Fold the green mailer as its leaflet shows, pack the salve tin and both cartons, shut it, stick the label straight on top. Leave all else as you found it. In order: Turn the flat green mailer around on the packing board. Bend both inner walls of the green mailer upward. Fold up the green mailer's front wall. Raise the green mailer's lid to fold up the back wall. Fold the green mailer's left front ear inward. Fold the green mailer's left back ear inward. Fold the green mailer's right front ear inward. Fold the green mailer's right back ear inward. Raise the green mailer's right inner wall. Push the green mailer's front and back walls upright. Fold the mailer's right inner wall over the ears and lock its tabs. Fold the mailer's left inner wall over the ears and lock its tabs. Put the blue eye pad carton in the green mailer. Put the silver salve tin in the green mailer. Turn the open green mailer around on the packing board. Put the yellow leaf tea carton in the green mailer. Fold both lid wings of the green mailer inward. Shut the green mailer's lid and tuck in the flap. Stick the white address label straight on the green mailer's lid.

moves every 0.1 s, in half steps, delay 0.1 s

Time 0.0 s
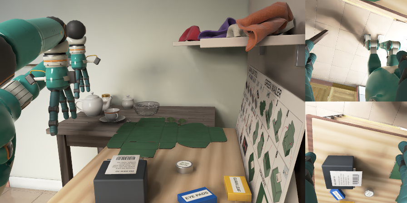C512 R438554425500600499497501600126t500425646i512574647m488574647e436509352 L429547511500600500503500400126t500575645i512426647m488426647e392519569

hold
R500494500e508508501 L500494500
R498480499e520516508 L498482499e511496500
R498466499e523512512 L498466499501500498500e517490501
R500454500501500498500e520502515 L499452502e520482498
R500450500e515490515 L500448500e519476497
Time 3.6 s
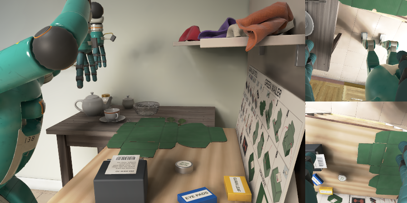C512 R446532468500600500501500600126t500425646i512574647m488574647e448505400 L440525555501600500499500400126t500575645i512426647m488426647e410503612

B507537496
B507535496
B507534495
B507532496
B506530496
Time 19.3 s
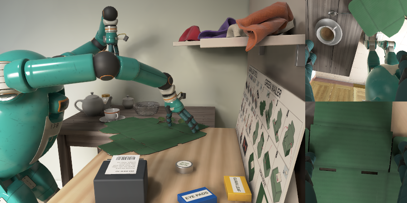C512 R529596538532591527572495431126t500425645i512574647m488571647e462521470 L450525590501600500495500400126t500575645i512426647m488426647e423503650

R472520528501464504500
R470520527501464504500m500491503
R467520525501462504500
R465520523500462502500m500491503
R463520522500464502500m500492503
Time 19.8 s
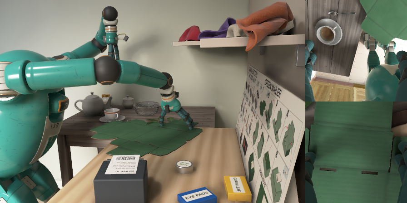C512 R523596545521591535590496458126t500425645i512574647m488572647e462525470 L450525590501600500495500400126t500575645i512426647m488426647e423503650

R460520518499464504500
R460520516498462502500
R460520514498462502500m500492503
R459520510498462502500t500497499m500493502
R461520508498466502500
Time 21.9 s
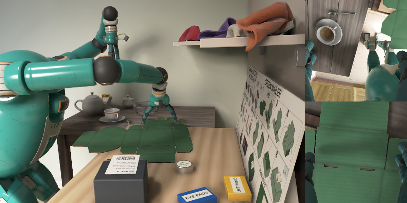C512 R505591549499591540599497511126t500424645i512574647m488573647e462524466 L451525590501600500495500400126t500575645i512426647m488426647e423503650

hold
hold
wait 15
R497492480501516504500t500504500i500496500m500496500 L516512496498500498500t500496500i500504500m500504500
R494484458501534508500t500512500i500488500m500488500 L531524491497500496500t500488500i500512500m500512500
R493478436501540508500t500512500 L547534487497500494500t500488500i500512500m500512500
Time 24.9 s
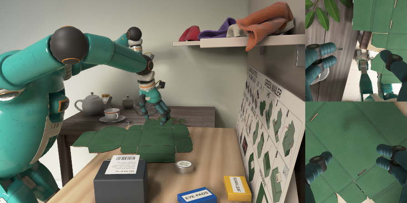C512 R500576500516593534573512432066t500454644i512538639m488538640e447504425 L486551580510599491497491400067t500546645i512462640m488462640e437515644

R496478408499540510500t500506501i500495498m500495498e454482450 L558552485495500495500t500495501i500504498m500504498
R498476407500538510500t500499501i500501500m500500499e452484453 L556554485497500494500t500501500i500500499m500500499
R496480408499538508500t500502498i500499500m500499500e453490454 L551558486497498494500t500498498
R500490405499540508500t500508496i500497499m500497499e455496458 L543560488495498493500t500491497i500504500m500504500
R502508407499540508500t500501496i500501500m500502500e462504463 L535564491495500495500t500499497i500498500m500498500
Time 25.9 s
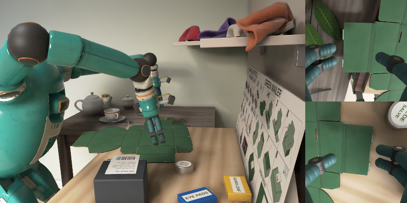C512 R502581459521596518504518402058t500461638i512537638m488537638e431502407 L507580575519597483497483401059t500538637i512463638m488463638e444530639

L500506498
hold
R500500500
R500504500 L500504500
R498526502 L502526500
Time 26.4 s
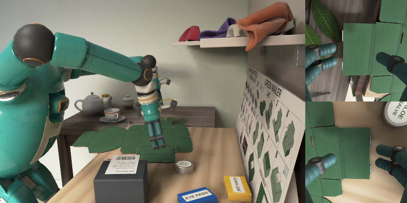C512 R503584459521596516497517402059t500461638i512537638m488537638e433503408 L507582574520596482497482402059t500539637i512463638m488463638e444531639

R495548505 L501548496
R495554507 L501550496
R495544507 L502540498
R496532503e511506508 L500528498
R498520500 L498520500
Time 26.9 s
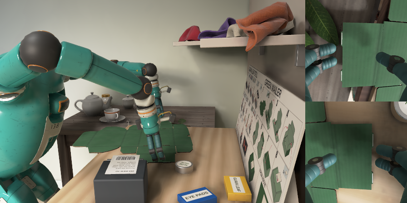C512 R502595460521596516497517402059t500461638i512537638m488537638e436507409 L507593574520596482497483402059t500539637i512463638m488463638e444536639

R500514500 L500516500
R500516500 L500516500
L500508500
hold
Rm500502503
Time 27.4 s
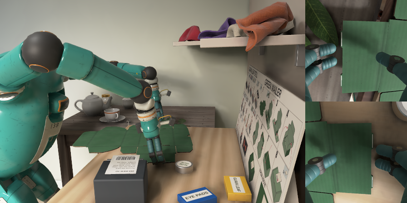C512 R502597460522596516497517401058t500461638i512537638m488537636e437507410 L507596574520596482497482402059t500539637i512463638m488463638e444537639

hold
R498508502
R499506508m500502503 L501500492
R500504514m500502503 L502500486
R499506520m500501503 L501500482
R499506522m500500503 L501498482
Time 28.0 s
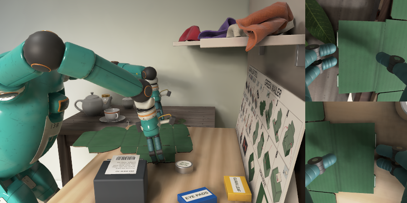C512 R502597462521597515497516401060t500461638i512537638m488540638e438507411 L507596572520596482497482402059t500539637i512463638m488463638e445538638

R499498520 L500490484
R500490516m500497502 L500482488500502500500
R500480514m500494501 L500474488m500503500
R500472512m500491499 L501470490i500503500
R500466514t500500499m500487498 L498468488m500505500
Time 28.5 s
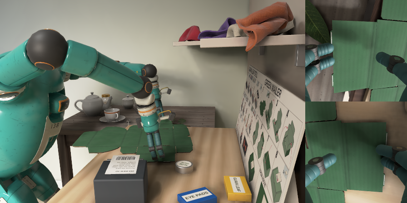C512 R502594465521597515497516401064t500461638i512537638m488547641e438506412 L507592569520596483496483401063t500539637i512459638m488458638e446537636

R501468518m500485497 L498470486i500505500m500506500
R501470522m500483497 L499472482i500506500m500507500
R502470526m500482496 L499472478i500507499m500508499
R502472528m500480496 L498474474498500500500i500508499m500509499
R502476528m500480496 L500478474i500509499
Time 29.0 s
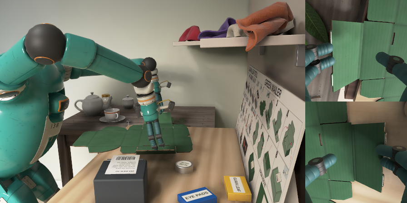C512 R502586468521597515497516401063t500461637i512537638m488546639e438503413 L507584566520596483496483401063t500539637i512458639m488459639e448534635

R500480516m500480496 L499482482m500508499
R498484502 L501484492m500507499
R493486497503500504500m500487498 L504484499498504500500
R483484494501500506500t500498504i500505506m500508508 L509482505498510498500i500499500m500500499
R456484501498500512500t500490508i500512508m500522511e488480498 L522486501495520497500i500496500m500496500
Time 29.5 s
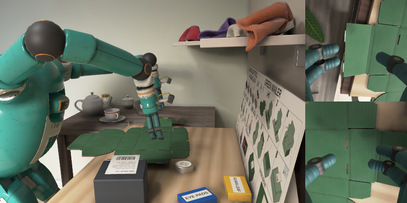C512 R501581470520597516497517402053t500461637i512537638m488525635e437501413 L507578563520596482494483402055t500539637i512467638m488468638e450532633

R429484511497500519500t500480508i500519507m500530510 L537490490493528497500m500495501
R413486527497498521500t500474505i500524503m500532504 L547494479493532497500
R409494542497498521500t500475502i500524501m500528501 L552496468493532497500
R413502555495498523500 L550500456493530497500
R417506567495498523500t500492499i500509499m500509499e526486537 L545506449493530495500
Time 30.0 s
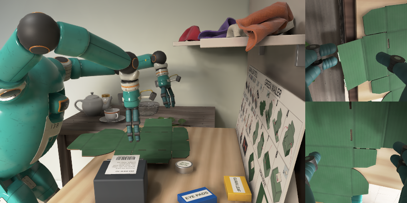C512 R480578477503599513495513401122t500429646i512569647m488569647e434496413 L518576558516594471468478408059t500539637i512463638m488463638e454533627

R420508571497498523500i500503500e529484544 L538512444493532495500
R420510571497498521500i500501500m500501500 L532512441493532495500
R420510571497498521500 L530514441495530495500
R420510571497498521500 L530514441495530495500
R420510571497498523500 L530514443493530495500
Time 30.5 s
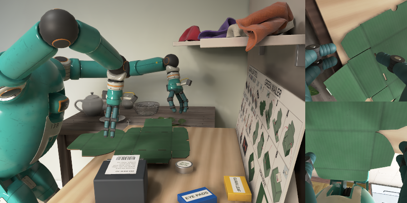C512 R457580496483598509495508400126t500425645i512574646m488574646e442493425 L528579542510592462442475423059t500539637i512463638m488463638e462536610

R420510571497498523500e534500568 L529514447493530495500
R420514571497498523500 L524512456493532495500
R419518569497498521500 L519510463493532495500
R424528558497498521500 L512508474495528495500
R432538547497498521500 L508506483495522497500
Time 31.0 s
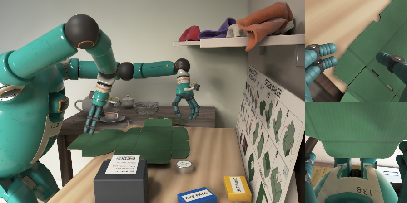C512 R435583515464593505496503400126t500425645i512574646m488574647e452495443 L534582529501589455421473445059t500539637i512463638m488463638e466537591

R452544529497498521500 L503504493498514498500
R470544513497500521500e520546527 L500502498
R486528504498500512500
R496508501
hold
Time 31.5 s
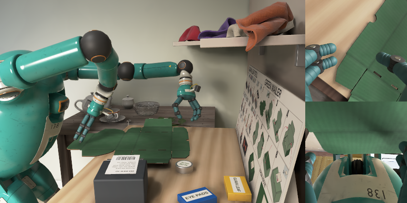C512 R425593520450587502496500400126t500425645i512574646m488574647e458505454 L534582527498588453416473453059t500539637i512463638m488463638e467537585

hold
hold
hold
R497516492500502500500 L499508490
R493530483500504500500 L497516478500502500500
R493534479 L496522472500504500500
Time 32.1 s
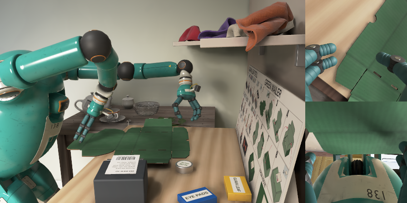C512 R425594520450587502496500400126t500425645i512574646m488574647e458505454 L534583527498588453416473453059t500539637i512463638m488463638e467537584

R493534481500504500500 L496520472500504500500
R493534481500504500500 L494518475500504500500
R493534481502504500500 L494518475500504500500
R496526484 L491516477500504500500
R497516490500502500500 L485514482
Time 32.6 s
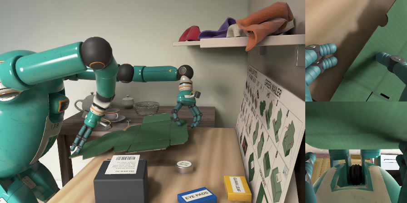C512 R423602515450587504493500400126t500425645i512574646m488574647e459510450 L533588520496588453415473455059t500539637i512463638m488463638e467539577

R497508496 L477508493
L472504502
Ri500499501 L468500505
R500498500 L468502503
R502482500i500498501 L478502501
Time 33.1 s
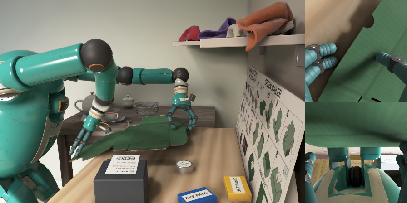C512 R422605513450587504491500400126t500425645i512575646m488574647e459511450 L527590518496589454414473456059t500539637i512463638m488463638e466543586

R502462500
R506448499501500496500e488460488
R514442498499500492500i500499500e482448489
R537438490498500488500e478450475 L500498500
R562442479498500486500i500501499e475458467
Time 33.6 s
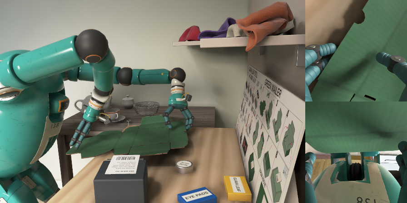C512 R424595513453588505491500400126t500425645i512573647m488574647e456503447 L524590518496588454414473457059t500539637i512463638m488463638e466544590

R585456471500500484500e475462465
R592480466498500484500i500501500e483484468 L500506500500500500500
R596488463497500482500e488496472
R598490463497500482500e488494475 L500500500
R598492463499500482500e491498483
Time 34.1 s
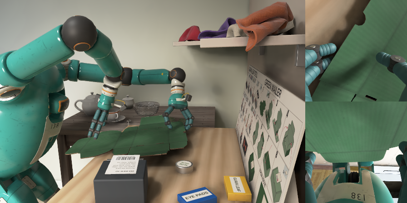C512 R443585506465594503491500400126t500425645i512574646m488574647e451496438 L524590518496588453414473457059t500539637i512463638m488463638e466544590

R598492463497500482500e494500485
R596492463497500482500e497502490
R596496463497500482500e499504494
R592510466497500482500e504510497
R587526473499500482500e511520504
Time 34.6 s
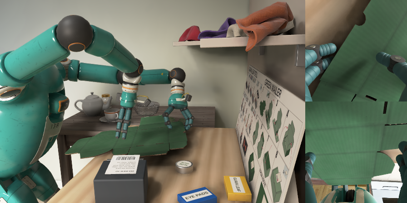C512 R473583495482598502491500400126t500425645i512574647m488574647e449496434 L524590518496588453414473457059t500539637i512463638m488463638e466544590

R568542484499500482500e514522510
R547550491497500482500
R528540496498500484500
R512530498500500490500
R504524499501500494500
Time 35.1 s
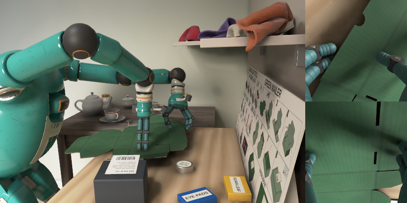C512 R489592490496600500491500400126t500425645i512574647m488574647e452501436 L524590518496588453414473457059t500539637i512463638m488462638e466544590

R502522500
R500524500t500501501 Lm500501499
R500528500 Lm500502499
R500526498
R499522496500500502500i500497501 Lm500503499
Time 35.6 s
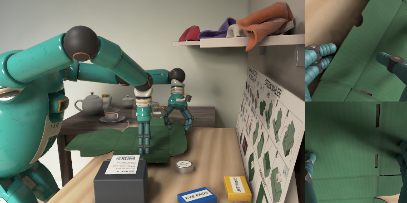C512 R490597491501600500491500400126t500425646i512576646m488576646e453503437 L523591518496588453414473457060t500539637i512463638m488460639e466544589

Rm500497501 Lm500504499
Ri500496501 Lm500504498
Rm500496502 L500496500500502498500m500504498
L482486501499506494500m500505498
Ri500496502 L464476501500512490500
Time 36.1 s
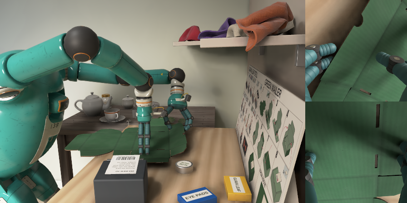C512 R490597490500600500491500400126t500425646i512575646m488576646e453503437 L523590518496588453413473458060t500539637i512463638m488460638e466544590

Ri500496502m500496502 L456472505500520486500
Ri500495502m500495502 L455476507500528484500m500507499
Ri500495502 L455482509500532486500i500502501m500508499
L453486511500532486500m500509499
Ri500495502m500494502 L451494511500532484500
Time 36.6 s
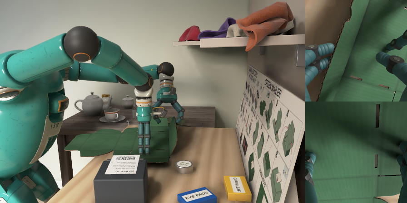C512 R490597490500600500491500400126t500425646i512575646m488575646e453503437 L513584520498588453404485476062t500539637i512461638m488459638e464543602

L451500511500530486500i500502500m500509499
Rt500501500i500494503m500494503 L451506507501520492500i500501500
L454512503m500509498
L462514502m500510498
Rm500493503 L472516502
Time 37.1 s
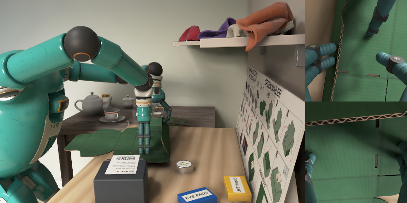C512 R490597490500600499491499400126t500424645i512575646m488575646e453503437 L500584522498588453400496496060t500539637i512463639m488460638e460545611

L480518501
Ri500494502 L490514500
Rt500502501 L510506499504500499500
Ri500494502 L532502497507502495500m500509499
Rm500493502 L554500498509504493500
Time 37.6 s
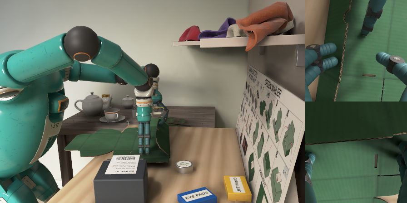C512 R490597490500600499491499400126t500424645i512574647m488575647e453503437 L498585522500589454400498496057t500539637i512463639m488466637e459546613

R500518498i500494502 L568506498509502491500m500503501
R496506499t500503502 L572518495508502489500m500500501
R492494499i500494502m500493503 L566528494508502489500m500498501
R492494501m500494502e497514482 L540520496505502493500m500495501
R494496501e502540469 L514506500m500494501
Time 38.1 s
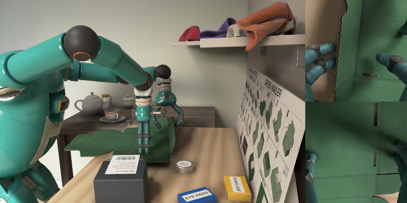C512 R490596490500600499491499400126t500426646i512570648m488570648e453502436 L515589521507592461400507499056t500539637i512463639m488468638e463544603

Rt500499499i500503499m500501499e501552467 Le500498500
Ri500504499m500504499e500552472 Lm500497500
Ri500505498m500505498e501554478
Rm500504499e501560482
Re499562482
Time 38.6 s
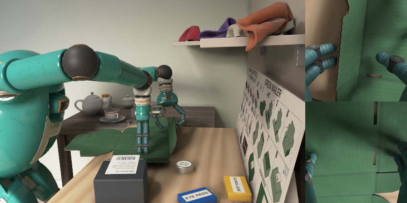C512 R489595490500600500491500400126t500425646i512573647m488572647e453515429 L516589521507592461400508499059t500539637i512463639m488463638e464543602

Re501560490
Re499558492
R500502500e497560494
Re498562500
Re496564503
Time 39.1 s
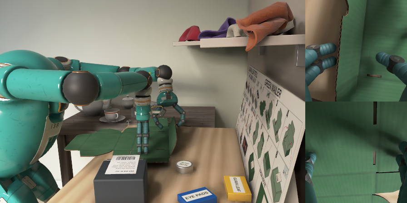C512 R489595490500600500491500400126t500425645i512574646m488574647e452531426 L516589521507592461400508499059t500539637i512463639m488463638e464543602

Re495564505
Re493562509
Re494564513
R500502500e492564517
R489492496504498499500t500507500i500493500m500493500e488544502 L504506499502500498500
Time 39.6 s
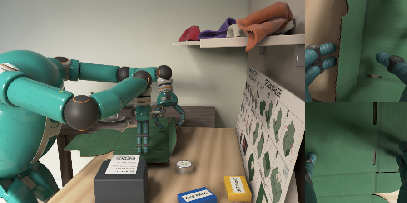C512 R489595490500600500491500400126t500425645i512574646m488574647e451549428 L516589521507592461400508499059t500539637i512463639m488463638e464543602

R466462491516490496500t500512500i500487500m500488500e477492457 L520514497505502493500
R437446483529480494500t500512500i500488500e457472417 L523524494505502493500
R413452475539474490500t500509500i500489500m500490499 L514522496
R400470468545470489500t500507500i500488500m500490500e397518392 L504524499
R398478467547468491500t500505500i500488500m500489500e377522395 L500522500
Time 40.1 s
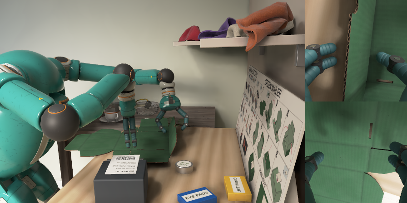C512 R475586486505597524508524403102t500439646i512558647m488559647e441551413 L519594521510593463401511500059t500539637i512463639m488463638e464545599

R404486466545468491500t500505500i500488500m500489500 L500520500
R416492468539472492500t500506500i500495500m500489499e370488418 L500518500502500500500
R427494472535476493500t500508500i500495500m500496500e377462431
R433494474533478493500t500509500i500496499m500496499
R435496473531478493500t500507499i500499500m500499500e389476464
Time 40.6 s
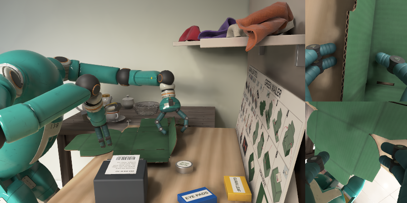C512 R451582479502581559534555424079t500449646i512546647m488546647e406550389 L519595520510593464401511501058t500538636i512463639m488463638e464545598

R437498473531478493500t500504500i500494500m500492499e398500479 Lt500502503
R435498471533478493500t500501500i500499499m500498499e396546495
R422502465539474492500t500502499e383586513
R412510463543470490500t500510499i500493499m500494499 Lt500503503
R411526471547468489500t500501500i500501500m500501500
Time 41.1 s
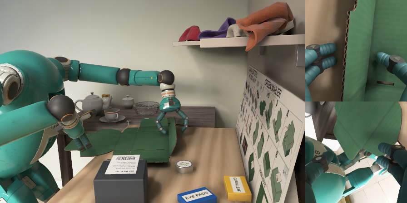C512 R431580472491557582553572455069t500455645i512542646m488542645e376556385 L519595520509593464401510501058t500538636i512463639m488463638e464545598

R417544484547466489500t500499499m500502500 Lt500503503
R433564498547464489500i500504500
R449574514541468490500
R464566532525480494500 Lt500504503
R474548544
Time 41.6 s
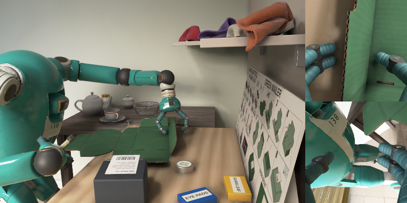C512 R411593471470521593566575504069t500456644i512543646m488542645e356579399 L519595521509593464401510501058t500538637i512463639m488463638e464545598

R489528546500498500500
R497514537
R501506520
Lt500504502
hold
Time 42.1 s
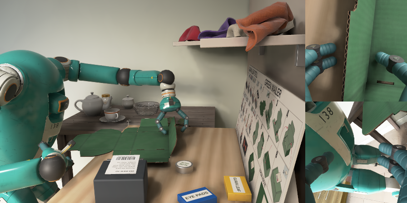C512 R408599480469520593567574506069t500456644i512543645m488542645e356585404 L519594521509593464401510501058t500538637i512463639m488463638e464545598

hold
Lt500504502
hold
R504500497
hold
Lt500504502
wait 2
R502498528
R504488554501500504500 L500520500
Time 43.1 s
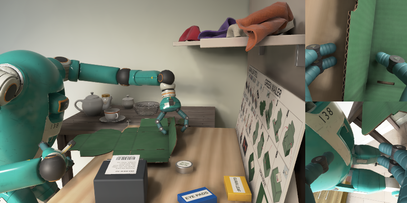C512 R409599480469520593567574506069t500456644i512543645m488542645e356585404 L519595521509593464401510501058t500538637i512463639m488463638e464545598

R511456547499498518500
R518420528497494535500 Lt500504502
R530402512498490555500e588480469
R537396503499490563500 L500520502
R536404497501488532500 Lt500504502
